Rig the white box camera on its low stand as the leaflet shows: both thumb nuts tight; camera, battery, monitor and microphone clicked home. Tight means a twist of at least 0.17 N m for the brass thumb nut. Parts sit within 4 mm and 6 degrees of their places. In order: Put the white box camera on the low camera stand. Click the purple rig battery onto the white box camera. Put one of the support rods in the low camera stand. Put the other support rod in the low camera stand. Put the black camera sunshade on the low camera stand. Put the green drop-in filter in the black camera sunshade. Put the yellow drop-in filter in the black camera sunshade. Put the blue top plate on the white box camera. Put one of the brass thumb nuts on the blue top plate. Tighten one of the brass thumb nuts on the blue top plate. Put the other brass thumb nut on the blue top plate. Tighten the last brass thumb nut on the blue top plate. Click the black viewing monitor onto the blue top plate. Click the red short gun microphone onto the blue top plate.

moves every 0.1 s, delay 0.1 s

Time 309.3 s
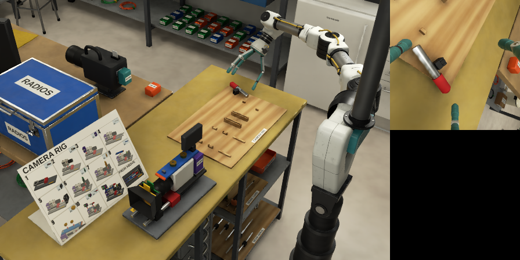C540 R555802711444573462420464548161t500413700i576543700m424544700e639730658

hold
R500501496
R499506495500501500500
R497513493
R495519492
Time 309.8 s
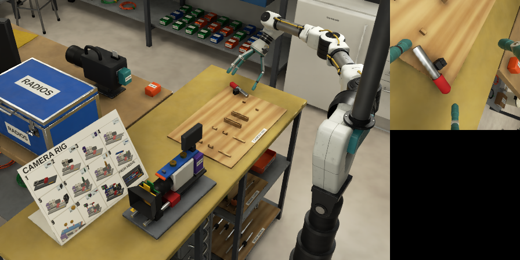C540 R555803711444573462420464549161t500413700i576543700m424544700e639730657

R495521492
R494521492
R495516493
R497511494
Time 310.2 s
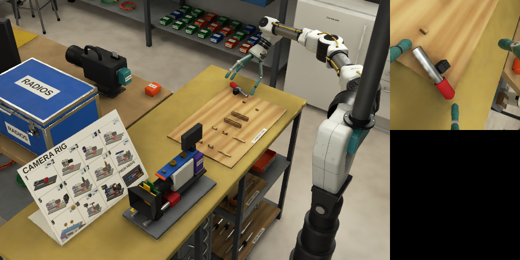C540 R553810709444573462421464549161t500413700i576543700m424544700e637734657

R498505495
hold
hold
Rt500503500i498499500m502499500
